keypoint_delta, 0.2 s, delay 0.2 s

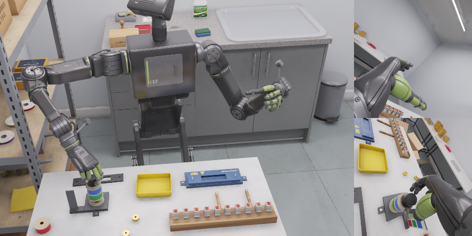R -343 1034 1094, 0 100 1, 79 1 -62, 46, tips 15 16 124, 24 77 125, 6 77 125, -10 40 66, -21 39 60. L 274 796 1252, -90 -9 -42, -43 29 85, 96, tips 15 12 123, 21 -106 124, 4 -106 125, -13 -107 122, -28 -104 102. Base. Camera 2023, -2 58 82, 100 3 0

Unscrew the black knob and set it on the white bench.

R500500500507500495492500506t500505500i500495500m500495500r500500500l500500500 L500500500
